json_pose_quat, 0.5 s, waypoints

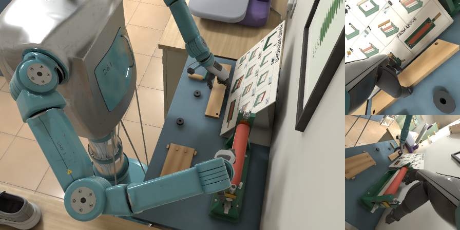R 522 -215 254, 25 0 -97, -1 100 0, 96, tips 16 -12 123, 23 104 125, 6 106 125. L 410 314 16, 2 0 -100, -100 -2 -2, 30, tips 15 -18 124, 15 -83 125, 6 -44 69. Base. Camera 506 -688 1145, -17 57 -80, 96 29 0
{"right": {"position": [0.522, -0.215, 0.254], "rotation": [0.127, -0.006, 0.992, 0.001], "gripper": 0.096, "thumb": [0.016, -0.012, 0.123], "index": [0.023, 0.104, 0.125], "middle": [0.006, 0.106, 0.125]}, "left": {"position": [0.410, 0.314, 0.016], "rotation": [0.009, -0.714, 0.700, -0.008], "gripper": 0.030, "thumb": [0.015, -0.018, 0.124], "index": [0.015, -0.083, 0.125], "middle": [0.006, -0.044, 0.069]}, "base": [0.000, 0.000, 0.000]}

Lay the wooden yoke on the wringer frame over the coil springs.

{"right": {"position": [0.491, -0.188, 0.243], "rotation": [0.090, 0.039, 0.995, -0.013], "gripper": 0.075, "thumb": [0.016, 0.005, 0.124], "index": [0.024, 0.093, 0.125], "middle": [0.006, 0.093, 0.125]}, "left": {"position": [0.410, 0.312, 0.032], "gripper": 0.015, "thumb": [0.016, -0.039, 0.120], "index": [0.017, -0.061, 0.122], "middle": [0.006, -0.044, 0.064]}}
